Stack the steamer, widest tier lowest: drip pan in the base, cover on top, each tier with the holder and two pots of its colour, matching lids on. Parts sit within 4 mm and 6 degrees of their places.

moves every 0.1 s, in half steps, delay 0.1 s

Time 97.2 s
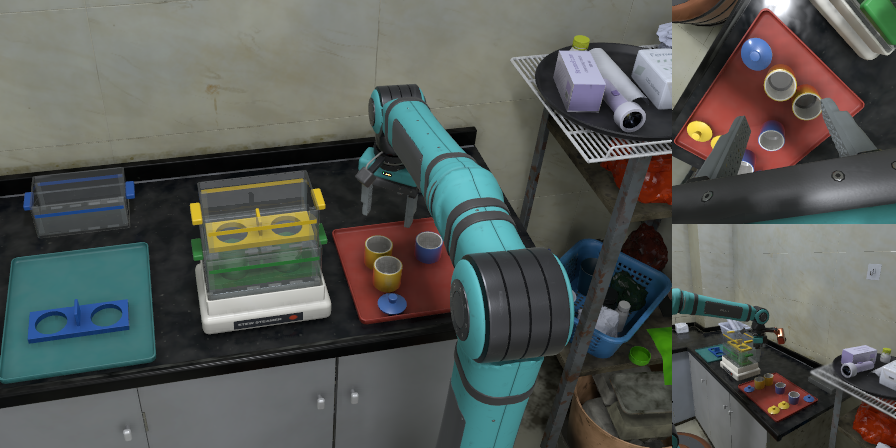C540 R534746548499600500408500540072

R508602499
R504580498
R501546498
R501520498
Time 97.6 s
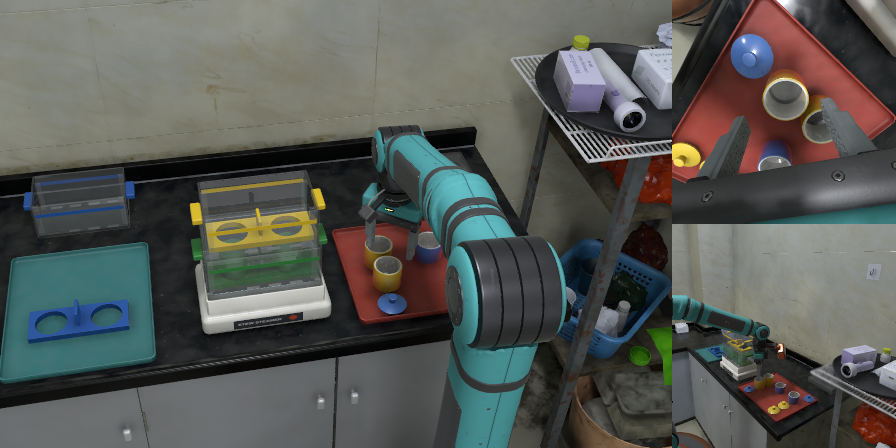C540 R536765548500600500409500542072

R501504498
hold
hold
hold
R500510500
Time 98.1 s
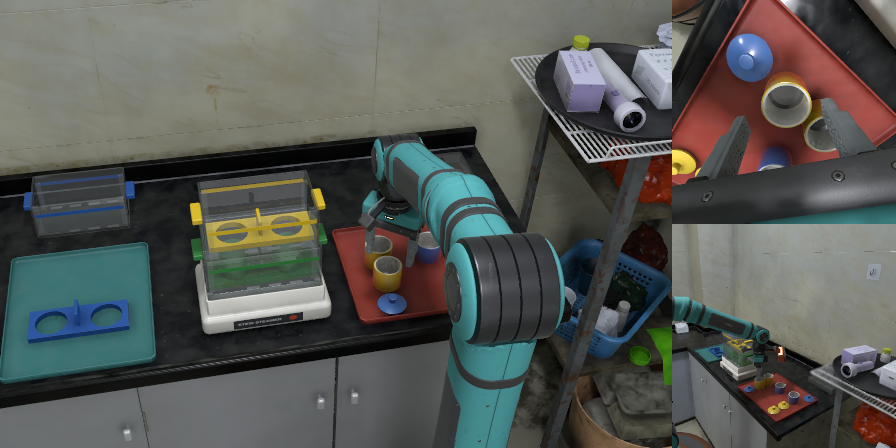C540 R536768548500600500409500542072

R499524502
R499538502
R499542502
R500538500
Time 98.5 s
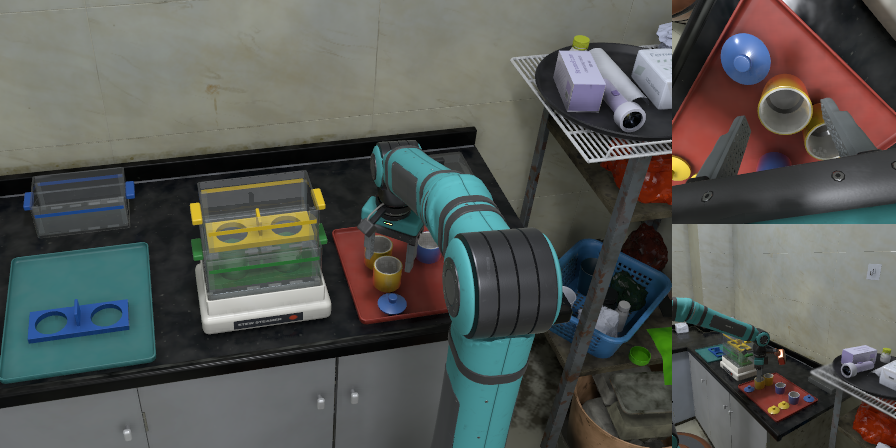C540 R535772549500600500409500542072

R500532497
R500524497
R501516498
R501508498
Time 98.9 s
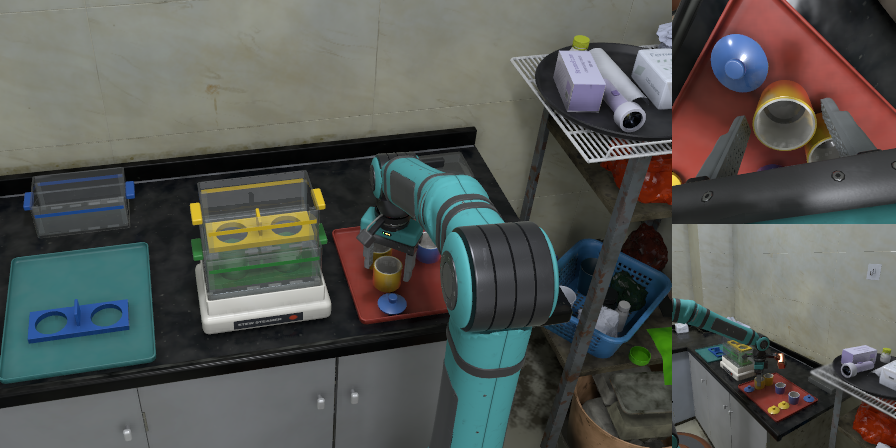C540 R535778548500600500409500542072

hold
hold
R501498498500500500460
R500498500500500500460
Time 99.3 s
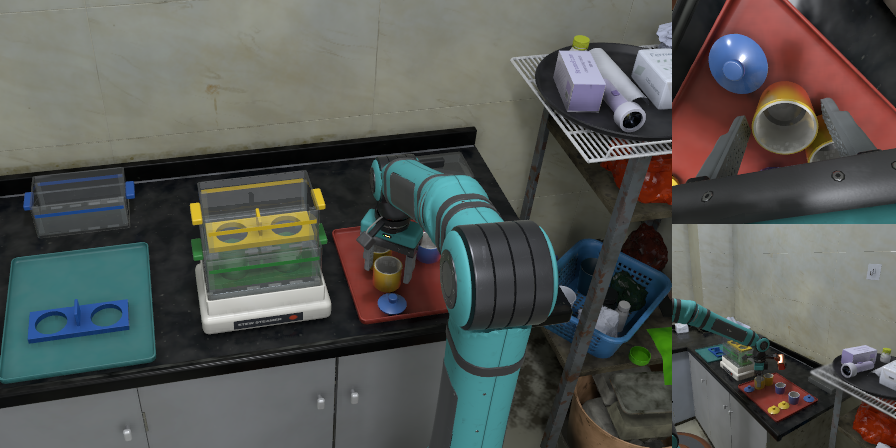C540 R535779548500600500409500542072

R500498500500500500460
R501498498500500500490
R500498497500500500490
R500498497500500500490
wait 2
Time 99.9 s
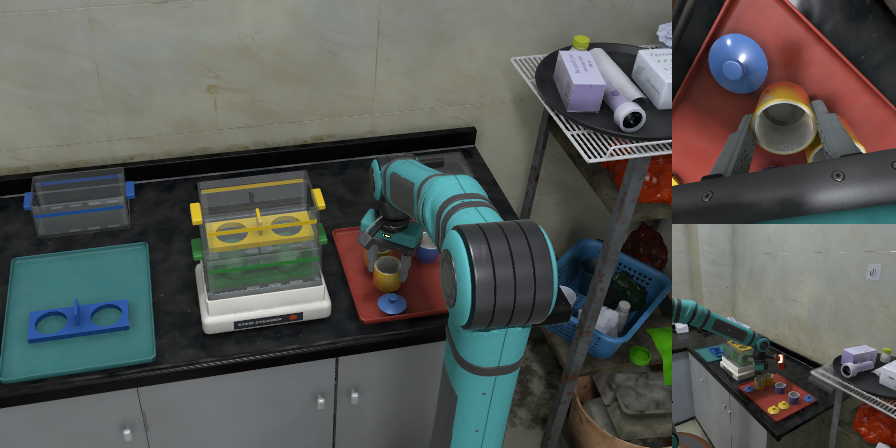C540 R535779549500600500409500542054

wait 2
R501480498
R501458498
R501420498502502501500
R500392500500504500500
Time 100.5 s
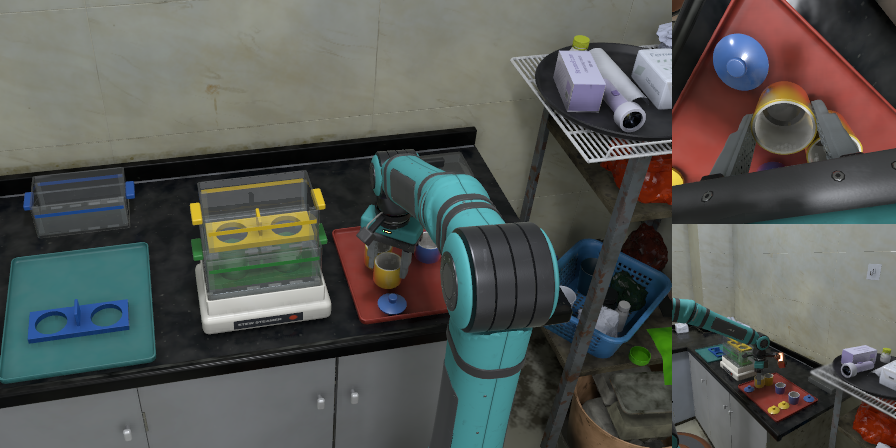C540 R535775548500600500409500542054

R498370499500508500500
R497362498500512500500
R491360495500518500500
R484360495500524500500
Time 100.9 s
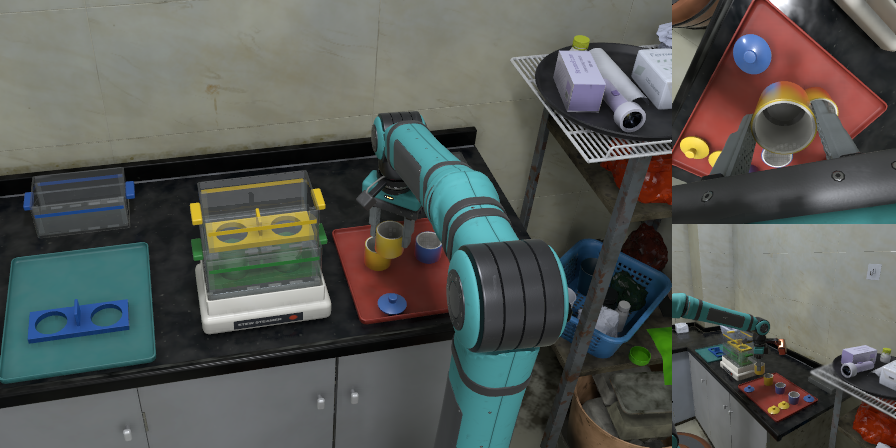C540 R535753549500600500412500547054

R469364494500530500500
R453370492500536500500
R433382486499540502500
R415394483499544502500
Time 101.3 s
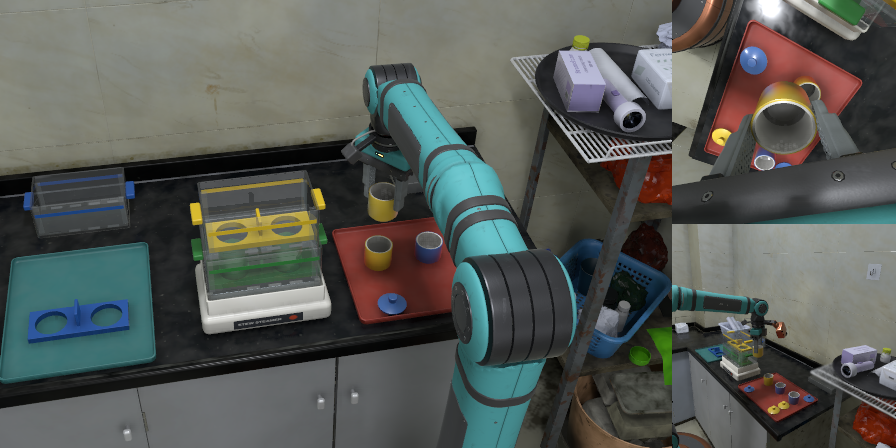C540 R529730548500600500422500563054

R401408482499544502500
R389418480500544500500
R382428480500542500500
R377440479499538502500
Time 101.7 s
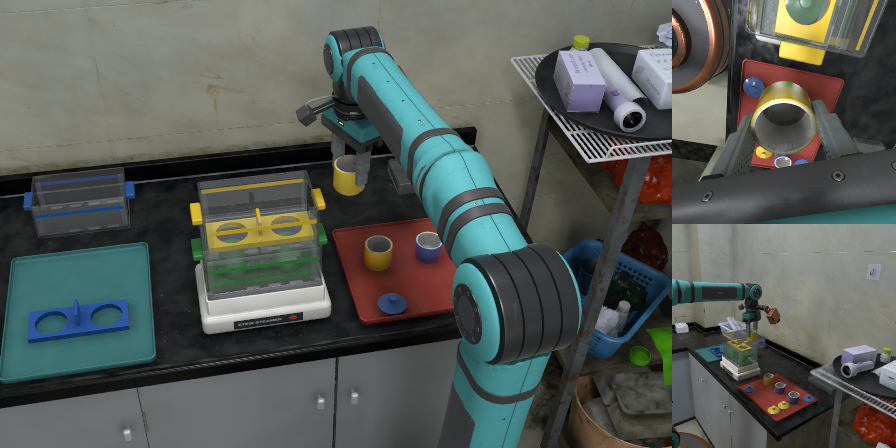C540 R512714545500600500441500581054

R377462479499536502500
R385484479499532502500
R414510484499522502500
R447526490499512502500
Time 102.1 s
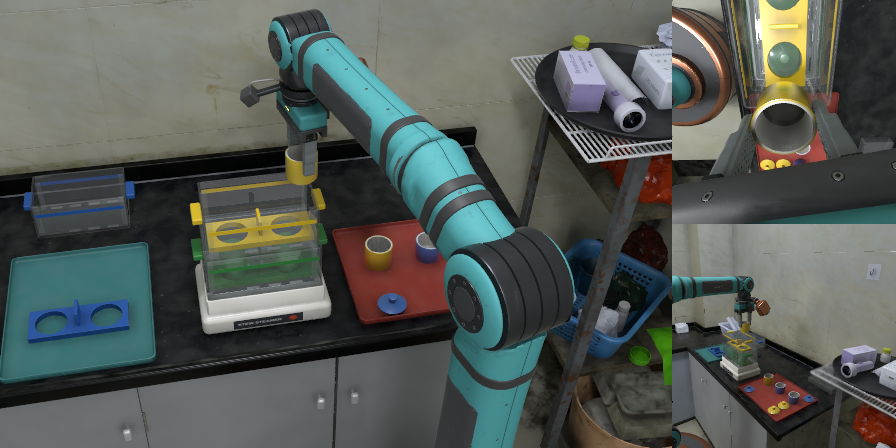C540 R491708541500600500460500592054

R478526496
hold
R501502498502502501500
hold
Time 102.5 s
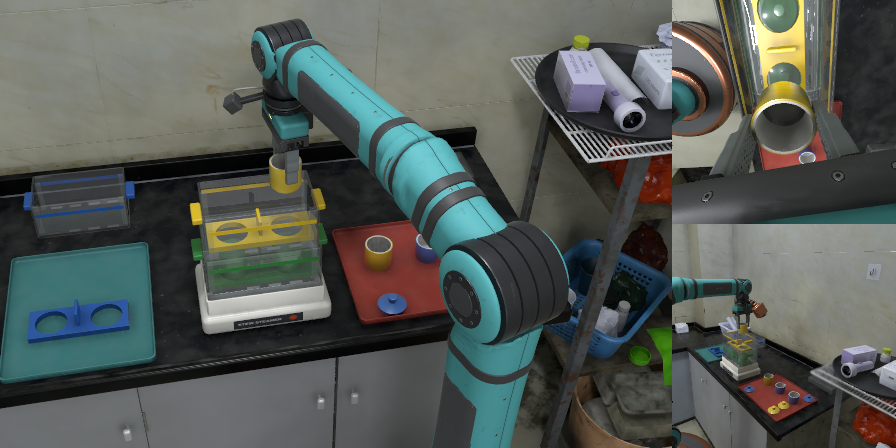C540 R487712541500600499463500593054

hold
hold
R502512497
R501528496
R501552496
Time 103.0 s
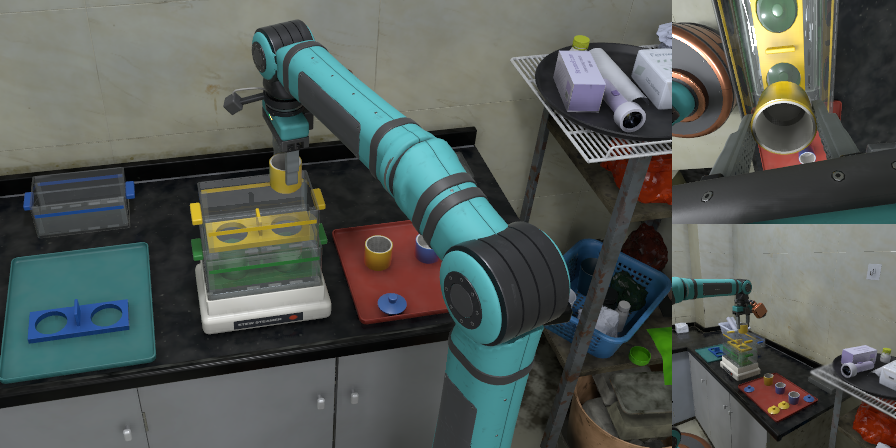C540 R487713541500600500464500593054

R500570497
R501578498
R501576498
R502566497
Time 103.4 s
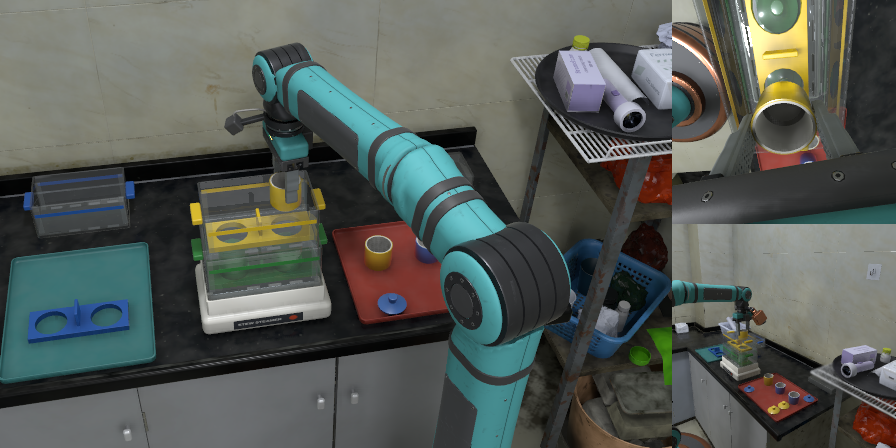C540 R486724541500600500464500593054

R502554497
R502540497
R501530498
R501520498
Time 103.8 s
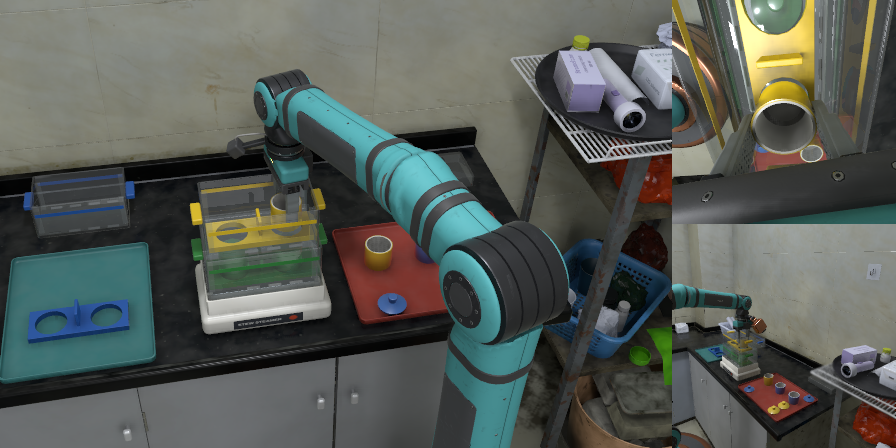C540 R486735540500600500464500593054

R501514498
R501506498
hold
hold
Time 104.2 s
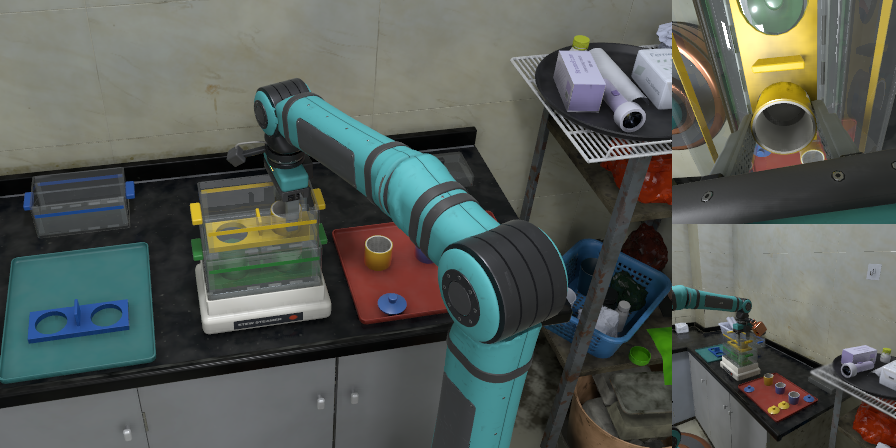C540 R486738541500600500464500593054

R502500497500500500510
hold
hold
hold
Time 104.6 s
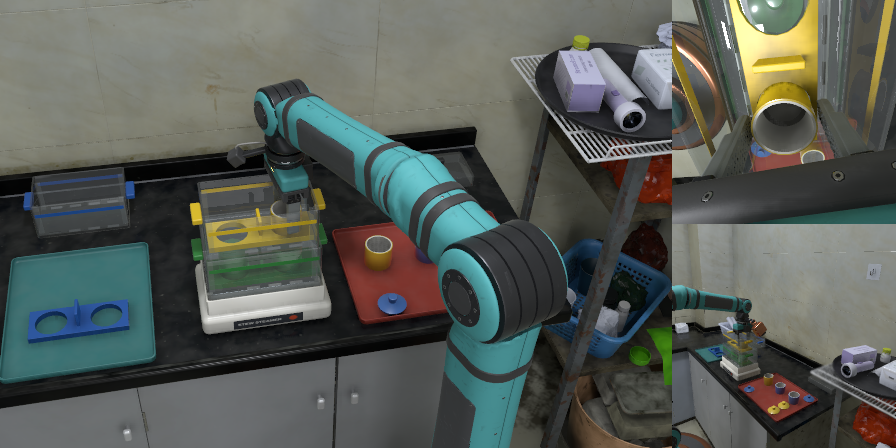C540 R487739540500600500464500593064

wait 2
R501480498
R501458498
R506426502
R515402504
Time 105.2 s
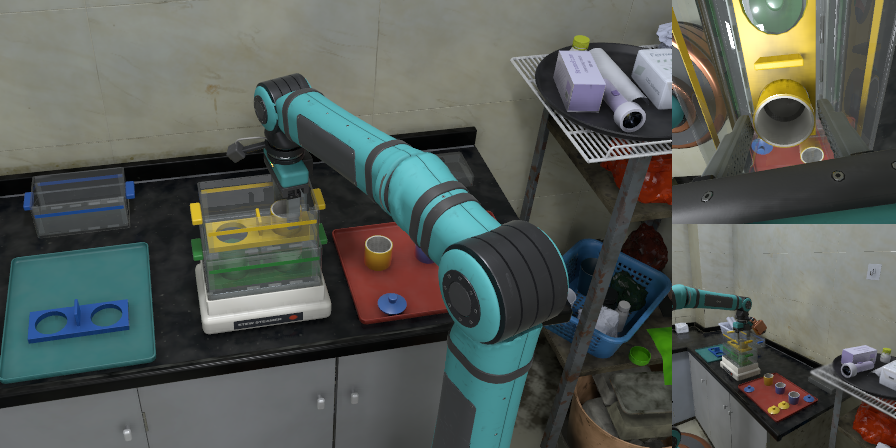C540 R487735541500600500464500593064

R536392515
R559400528500500500508
R585438540
R602480551500502500500
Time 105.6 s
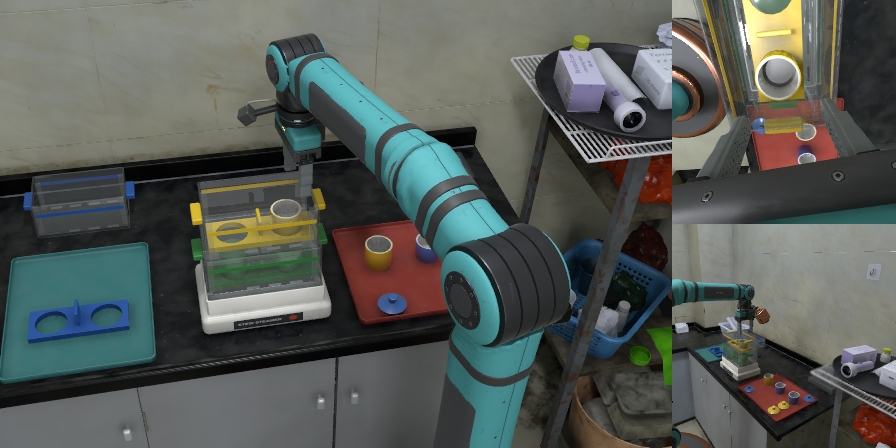C540 R493718544499600500464500593072

R611522553
R610546554
R603568549
R594582545501502498500
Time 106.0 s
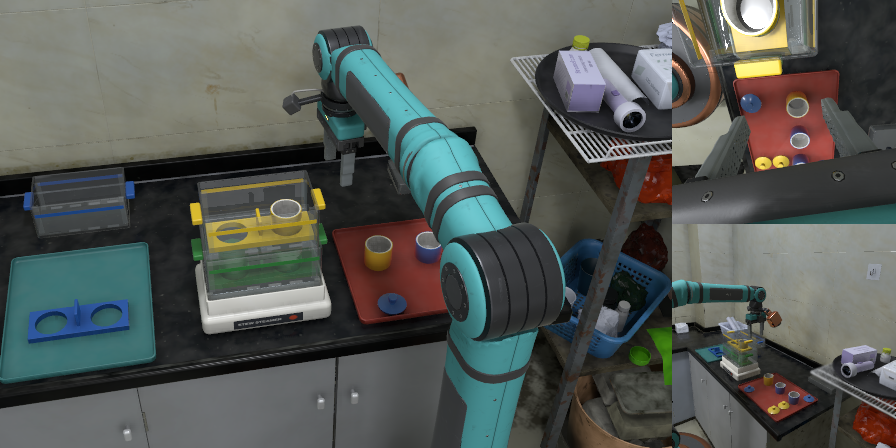C540 R512721554499600500464500593072

R584596539
R572608535
R558618527
R545622520
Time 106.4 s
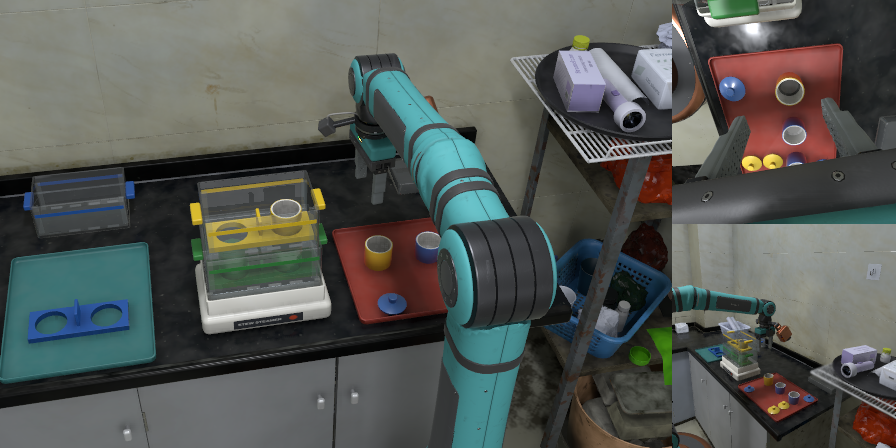C540 R525738561499600500465500594072

R531622512
R521618509
R512598504
R507574500
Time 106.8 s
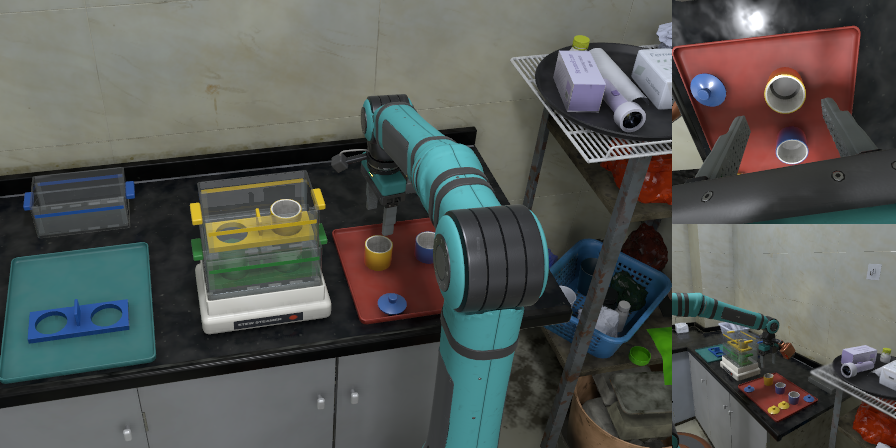C540 R531760563499600500465500594072

R504544498
hold
hold
hold
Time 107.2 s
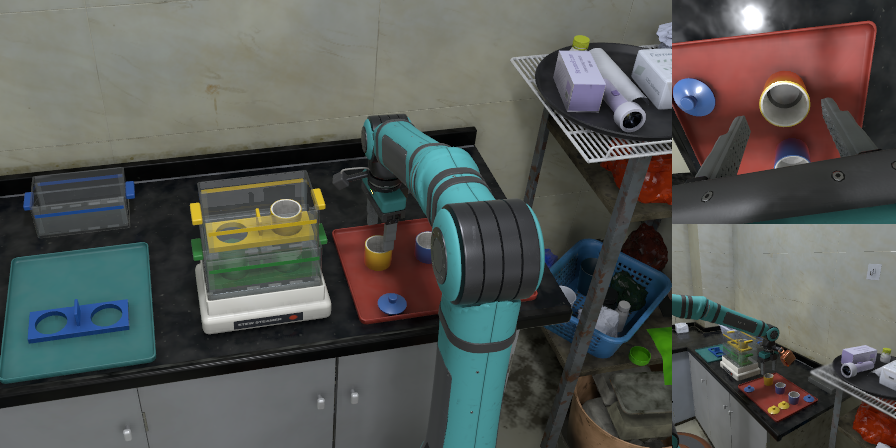C540 R531768564500600500465500594072

R500510500
R500524500
R500538500
R500542497
R500540497
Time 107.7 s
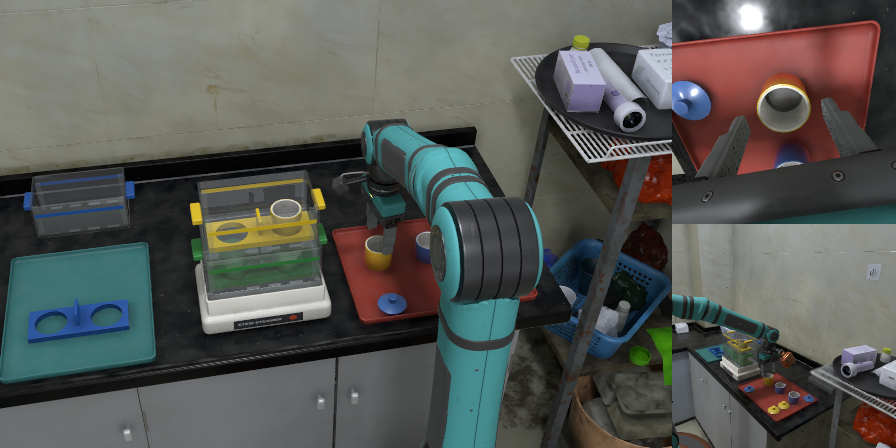C540 R531771564500600500465500594072

R500534497
R501524498
R501516498
hold
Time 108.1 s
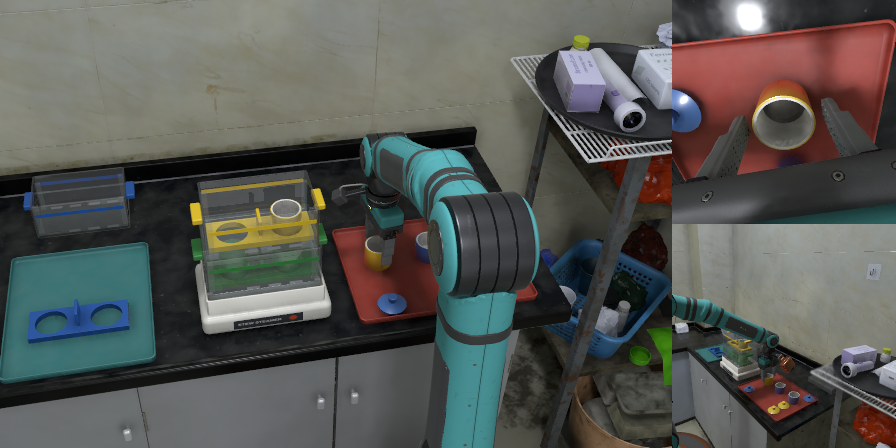C540 R531778564500600500465500594072

hold
hold
R501498498500500500460
R501498498500500500460
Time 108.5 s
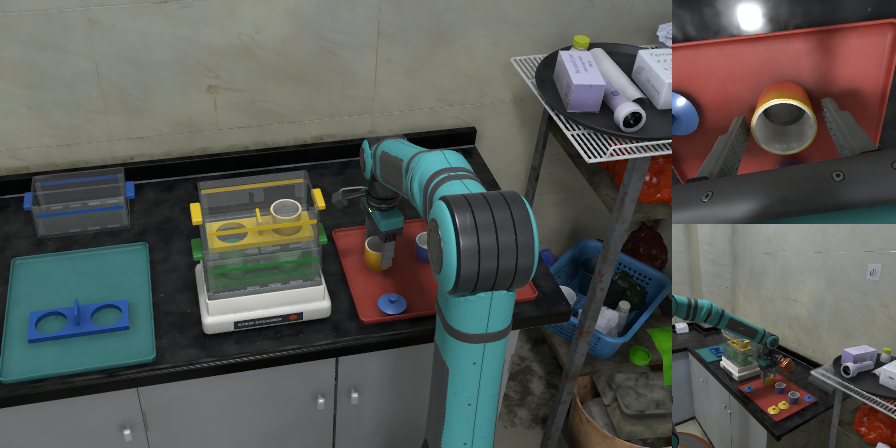C540 R531779564500600500465500594072

R501498498500500500460
R501498498500500500490
R501498498500500500490
R501498498500500500490
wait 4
R501476498
R500452497
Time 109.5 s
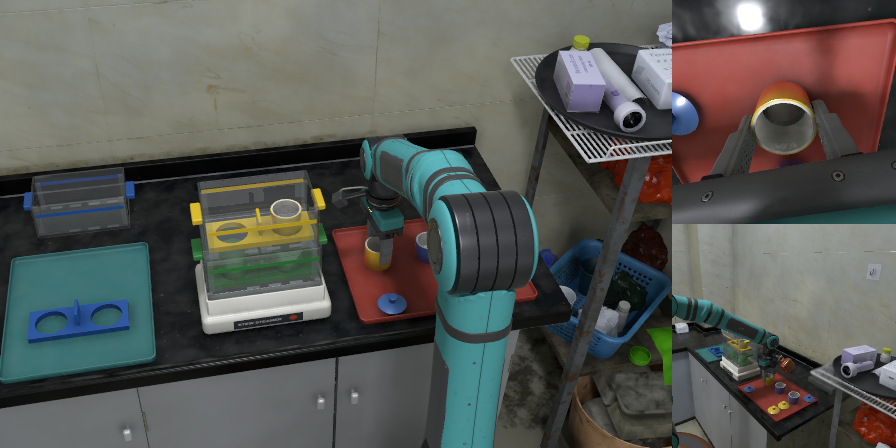C540 R531779564500600500465500594055

R498416496
R496390495
R494370495
R489362494
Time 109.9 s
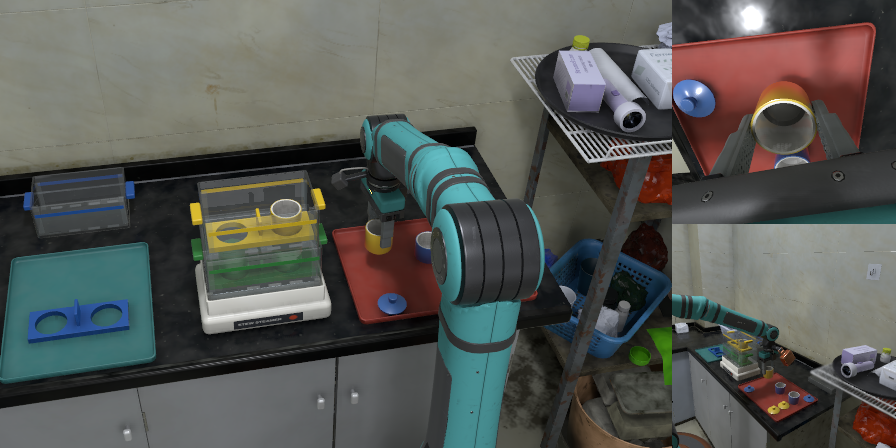C540 R531765563500600500465500594055

R482360491
R476360489
R467362484
R459366481
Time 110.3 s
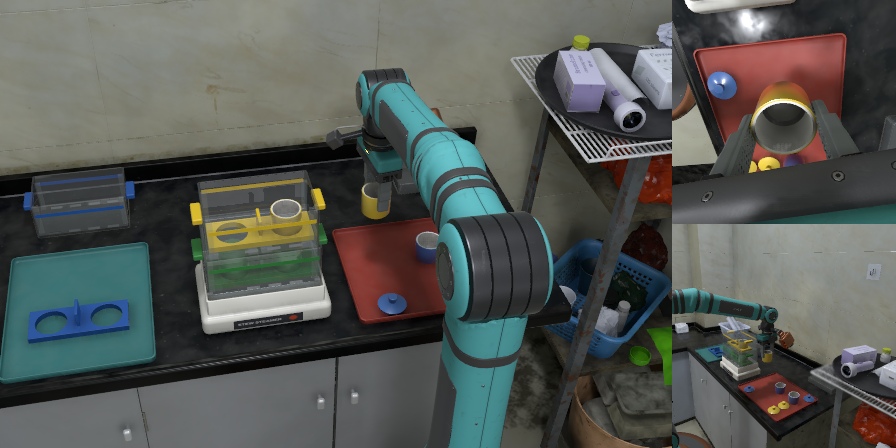C540 R527741562500600500465500594055

R445374476
R435380470
R418396462
R405412457
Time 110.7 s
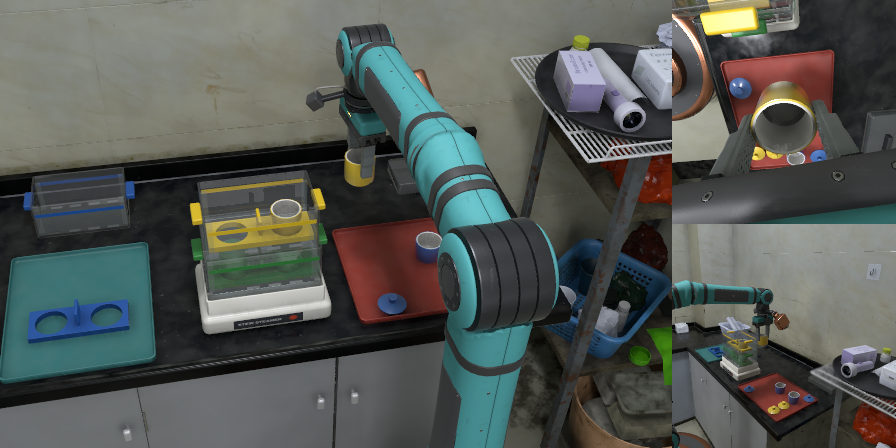C540 R518719558500600500465500594055

R391434451
R381454449499498502500
R375472446
R371484444
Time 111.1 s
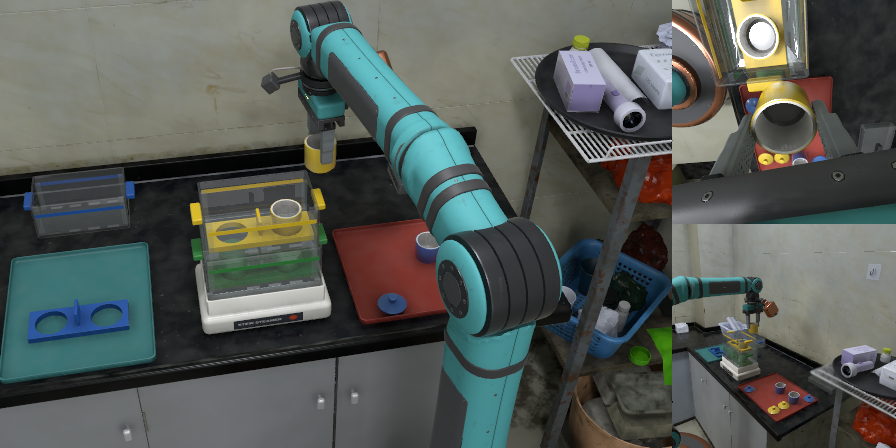C540 R499708550500600500465500594055

R371490444
R371494444499498502500
R377502446
R389516450
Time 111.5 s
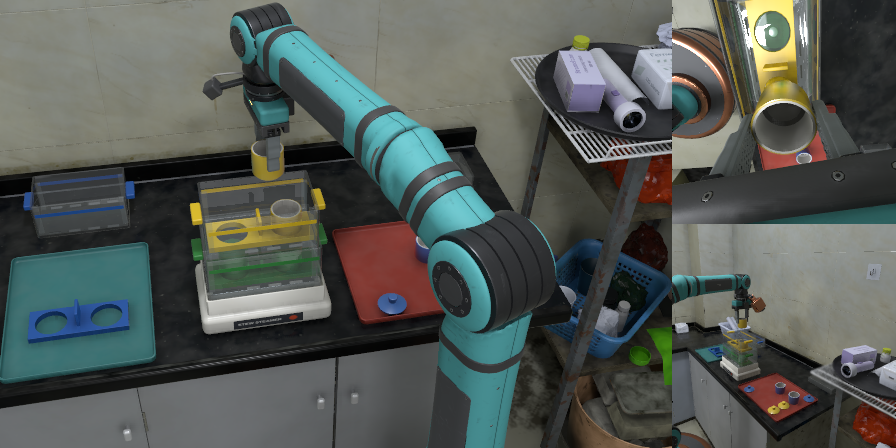C540 R476706541500600500464500593055

R420528463
R451536478
R480526490
R494514495502500501500
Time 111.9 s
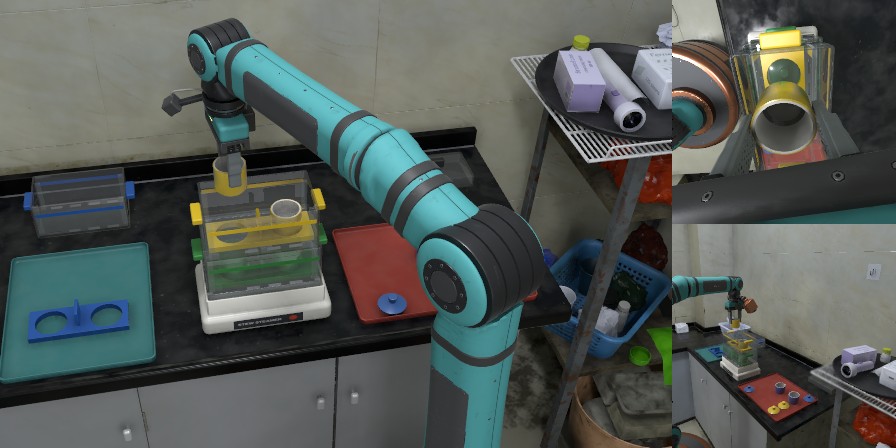C540 R463711535500600499464501593055

hold
hold
hold
R502510497
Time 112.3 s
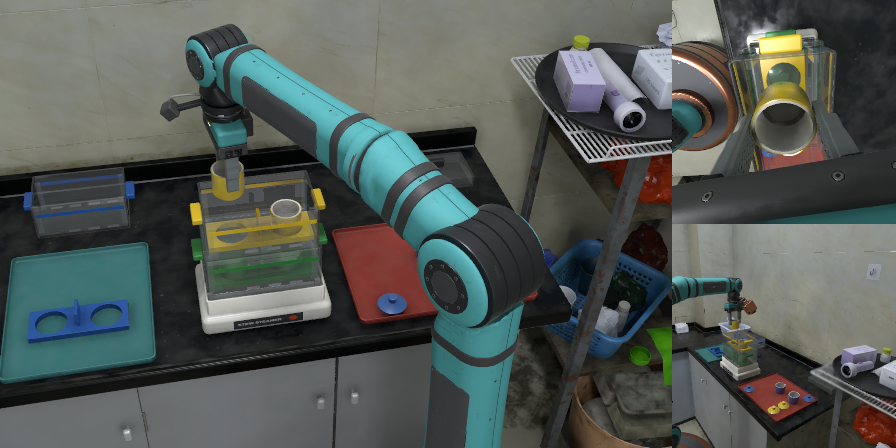C540 R462713535500600500464500593055

R502528497
R501552498
R501570498
R501578498
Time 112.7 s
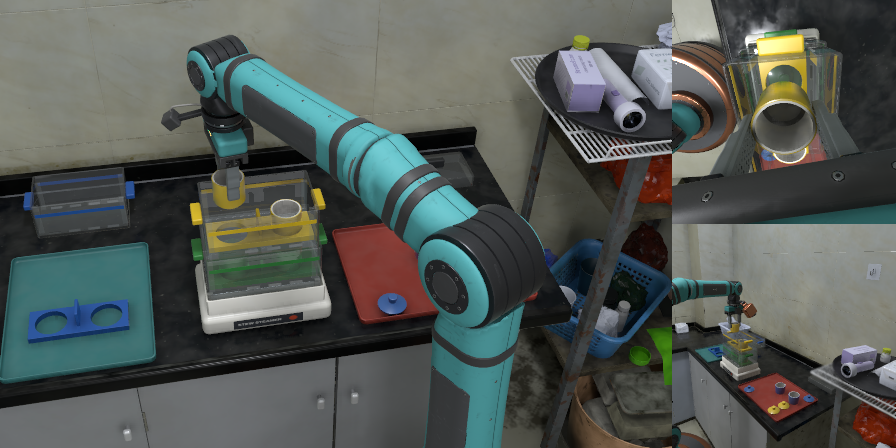C540 R462719535500600500464500593055

R502574497
R502564497
R502554497
R501542498
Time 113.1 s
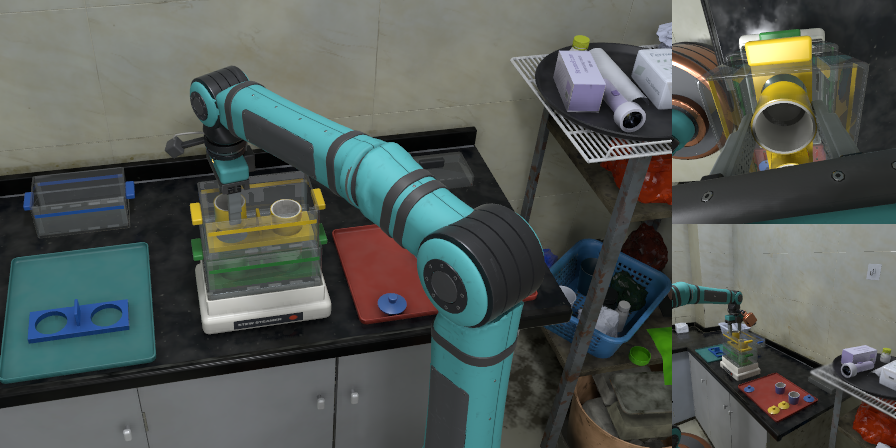C540 R462732535500600500464500593055

R501530498
R501520498
R501514498
R501508498
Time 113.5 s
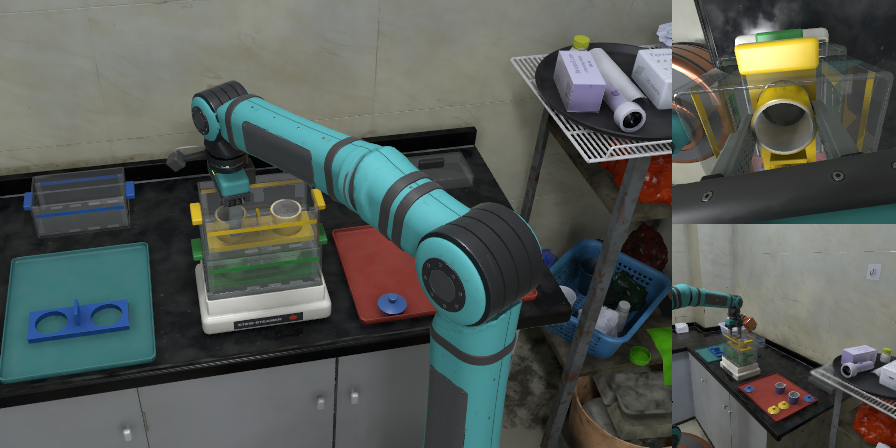C540 R462738535500600500464500593055

hold
hold
R502500497500500500510
hold
hold
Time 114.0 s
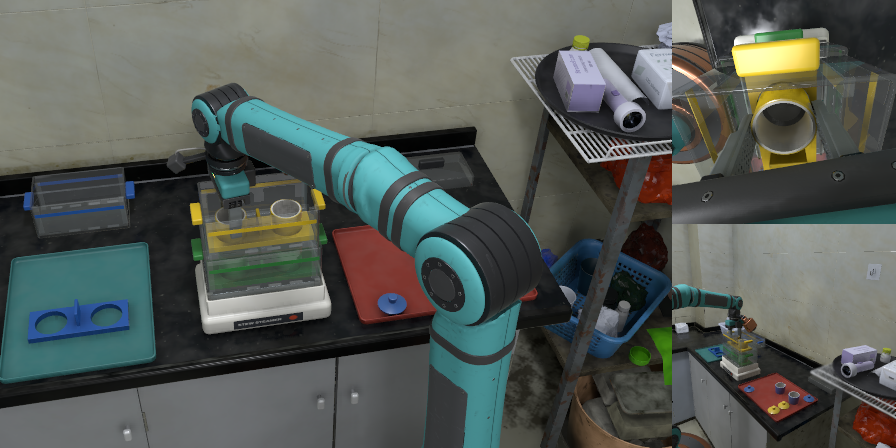C540 R462739535500600500464500593063

R501496498
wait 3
R502480497
R502458497
R510426497
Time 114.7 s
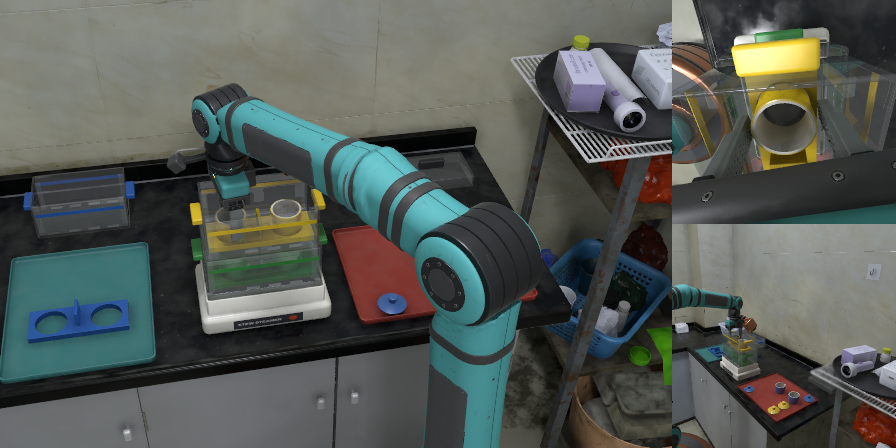C540 R462738535500600500464500593065

R521404499
R546394503
R572400505500498500471
R599422506
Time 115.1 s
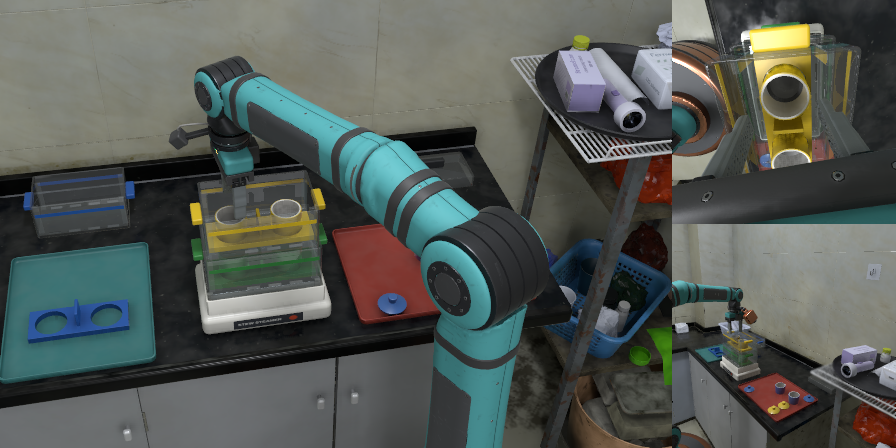C540 R465724535500600500464500593065

R616446506500496500500
R628474508500494500500
R632492508500494500500
R632508508501492498500
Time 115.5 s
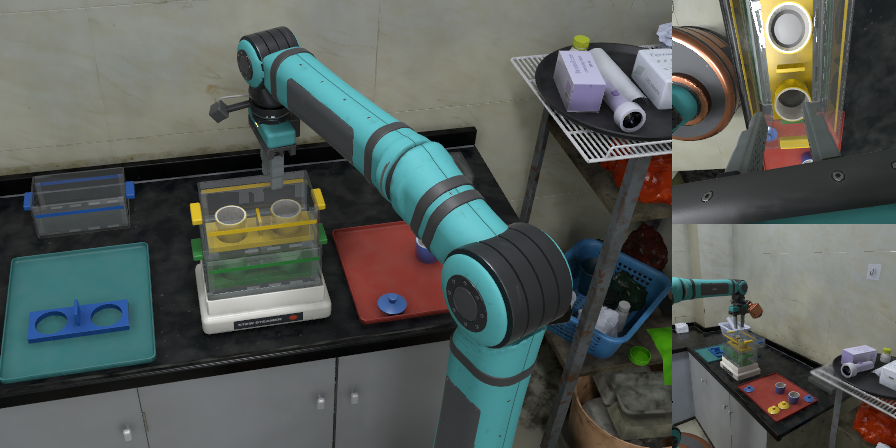C540 R484713537499600500462500592036

R634518507501490498500
R632528508501488498500
R632532508501488498500
R630538509501488498500
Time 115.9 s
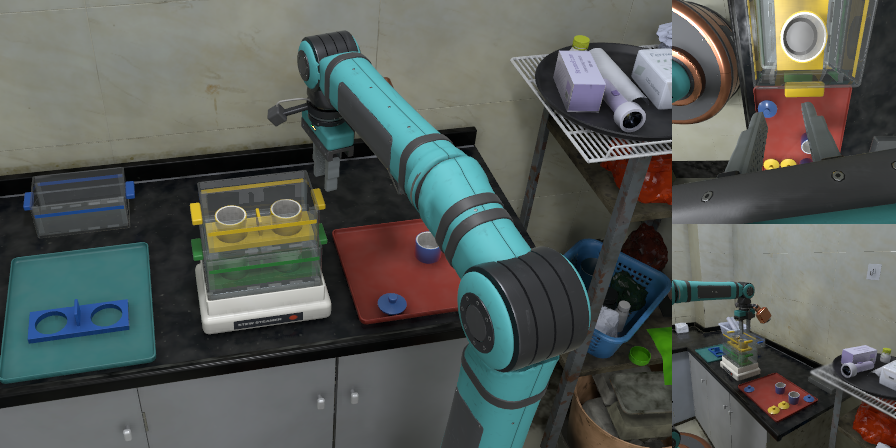C540 R507716538499600500456500590036

R628542508500486497500
R628544508500484497500
R627546509501482498500
R627548509501480498500
